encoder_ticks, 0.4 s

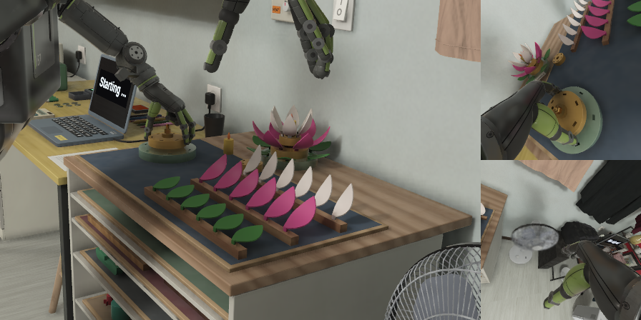R joints 79 79 -43 114 -98 93 -149, 421 -378 387, 0 0 -100, 100 0 0, 96, tips 15 -12 123, 21 106 124, 4 106 125, -13 107 122, -28 104 102. L joints 69 107 -108 104 125 -21 -53, 288 512 57, 0 -1 -100, -95 31 0, 93, tips 15 8 124, 24 -100 125, 6 -100 125, -10 -43 56, -22 -42 51. Torso joints 455. Base. Camera 334 -1086 493, 9 95 -29, 100 -8 4
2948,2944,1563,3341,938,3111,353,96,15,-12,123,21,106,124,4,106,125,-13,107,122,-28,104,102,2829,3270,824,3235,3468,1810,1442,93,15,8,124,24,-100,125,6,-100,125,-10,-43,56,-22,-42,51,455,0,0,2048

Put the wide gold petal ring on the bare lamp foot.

2948,2944,1563,3341,938,3111,352,96,15,-12,123,21,106,124,4,106,125,-13,107,122,-28,104,102,2838,3262,803,3226,3482,1820,1424,78,16,-19,127,23,-86,127,6,-88,126,-11,-43,55,-21,-41,51,455,0,0,2048
